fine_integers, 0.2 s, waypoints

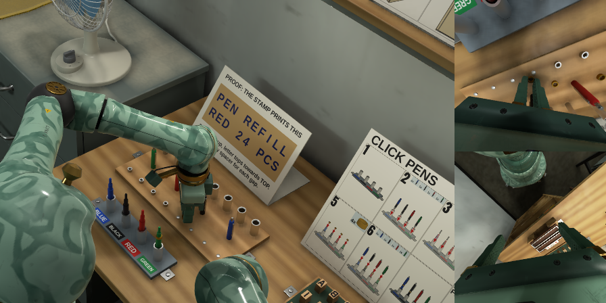R 349 6 244, 0 0 -100, 0 100 0, 110. L 403 505 25, -1 0 -100, 9 100 0, 12. Base. Camera 166 -478 1159, 22 70 -68, 97 -21 10
34874,646,24351,1,31413,2,11000,40337,50461,2474,-1383,-31280,-26,1180,0,0,0

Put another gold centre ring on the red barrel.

34878,661,24350,1,31409,4,11000,40302,50412,2918,-1388,-31301,-36,871,-5,5,4
